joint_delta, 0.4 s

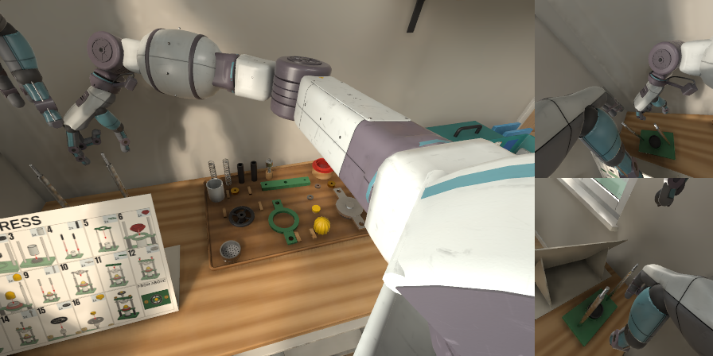R joints 109 43 -78 72 111 -70 -49, 857 -214 258, 0 0 -100, 27 96 0, 51, tips 22 9 153, 21 106 155, 8 54 92. L joints 123 15 -74 95 62 -99 73, 739 -132 455, 0 0 -100, -100 1 0, 119, tips 22 14 152, 30 -130 154, 6 -130 154. Torso joints 453. Base. Head -52 42. Camera 181 -66 637, 46 -59 -66, -79 -62 0

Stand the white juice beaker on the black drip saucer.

R508629493630466549632501t500499500i500500500m500500500 L502499500500500498500500 T499 B500500500
